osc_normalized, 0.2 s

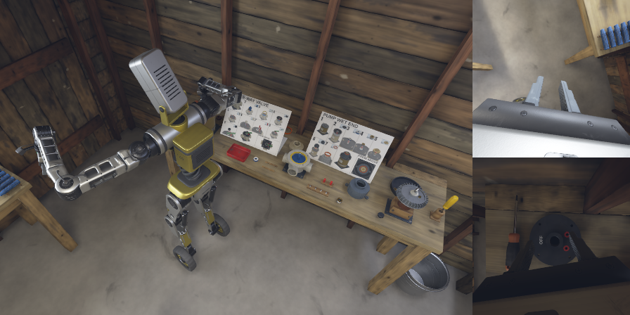R 433 -575 78, 18 -33 -93, -88 -47 0, 68. L 380 530 314, 12 36 -93, 95 -32 0, 32. Base. Camera -819 597 1352, 42 -51 -75, -75 -66 2

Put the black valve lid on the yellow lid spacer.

[-0.003, 0.001, -0.103, 0.000, 0.000, 0.000, -0.24, 0.000, 0.000, 0.000, 0.000, 0.000, 0.000, 0.42, 0.000, 0.000, 0.000]
